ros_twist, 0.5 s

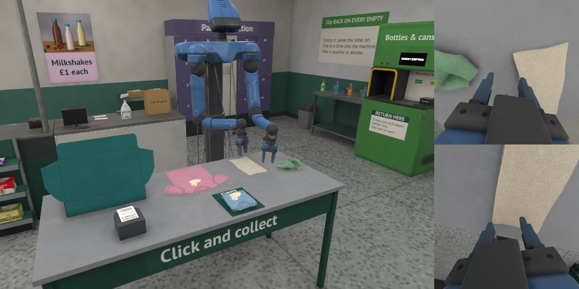R 307 23 58, -1 8 -100, 37 -92 -8, 56. L 516 95 58, 0 -10 -99, -38 -92 9, 55. Base. Camera 1973 -1012 830, -84 42 -34, 45 89 -1

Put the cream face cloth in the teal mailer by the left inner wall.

right_twist: {linear: {x: 0.044, y: -0.084, z: 0.010}, angular: {x: -0.01, y: -0.04, z: 0.59}}
right_gripper: {position: 0.059}
left_twist: {linear: {x: -0.048, y: 0.003, z: 0.009}, angular: {x: 0.02, y: -0.05, z: -0.62}}
left_gripper: {position: 0.059}
cmd_vel: {linear: {x: 0.000, y: 0.000}, angular: {z: 0.000}}
